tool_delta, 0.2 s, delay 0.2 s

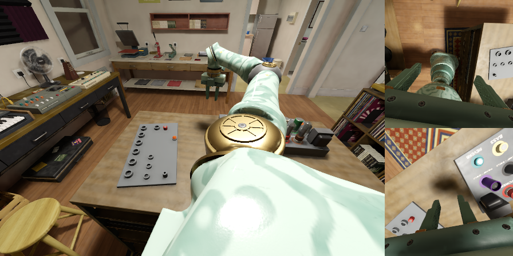R 103 343 690, 1 100 0, 91 -1 -42, 36. L -345 169 21, 0 100 0, 31 0 95, 110. Base. Head -72 39. Camera 543, 0 63 78, 100 0 0

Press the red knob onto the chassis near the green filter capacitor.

R488482507500500504503 L500500500 B500500500
